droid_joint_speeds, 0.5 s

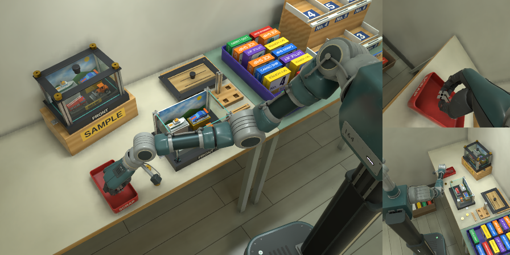R joints 30 13 6 56 16 -48 -36, 666 -322 62, 7 -24 -97, 96 27 1, 16, tips 15 30 124, 23 61 125, 6 61 125, -11 43 56, -22 42 51. Torso joints 849. Base. Camera 639 327 1130, -22 -59 -78, -94 34 0

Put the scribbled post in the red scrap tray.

[0.06, -0.01, 0.01, -0.29, 0.17, 0.16, -0.13, 1.00, 0.000, 0.000, 0.000, 0.000, 0.000, 0.000, 0.000, 0.000, 0.000, 0.000, 0.000, 0.000, 0.000, 0.000, 0.000, 0.000, 0.000, 0.000, 0.000]
